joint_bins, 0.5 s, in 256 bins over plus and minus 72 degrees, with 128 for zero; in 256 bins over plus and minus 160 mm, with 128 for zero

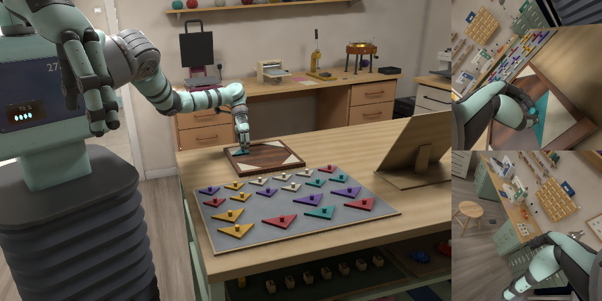R joints 122 48 -92 94 -116 87 -131, 502 -43 443, 0 0 -100, 100 0 0, 81, tips 13 -10 103, 18 89 104, 3 90 105. L joints -38 32 71 66 123 -120 -62, -62 647 40, 0 1 -100, -93 38 0, 16, tips 13 -25 105, 21 -53 105, 5 -54 105. Torso joints 367. Base. Camera 829 -135 522, -73 57 -39, 64 77 -6

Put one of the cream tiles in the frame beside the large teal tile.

128 128 128 128 128 128 128 255 128 128 128 128 128 128 128 128 128 123 124 123 150 132 131 143 50 128 128 128 128 128 128 128 128 128 128 128 128 128
